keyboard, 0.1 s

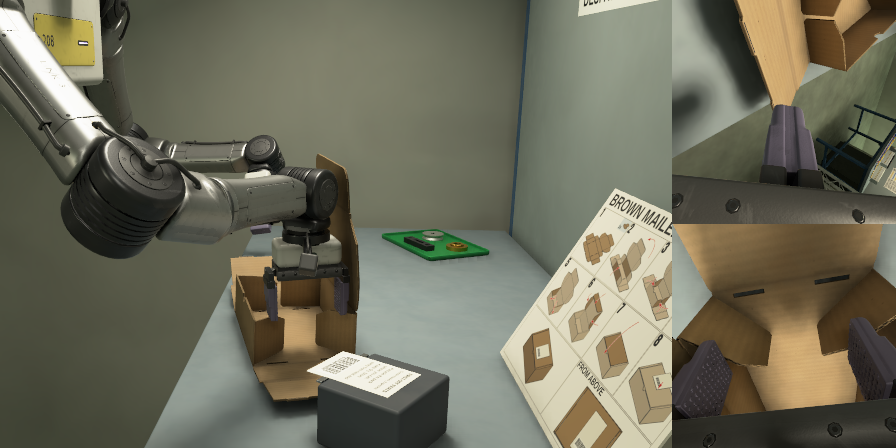R -36 354 1002, 2 100 0, -97 2 -25, 93. L -142 316 1361, 2 70 -72, -22 -70 -68, 0. Base. Camera 1253, 0 22 98, 100 -2 0

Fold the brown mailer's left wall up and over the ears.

L> a1 f7 w5 k2 q3 j1
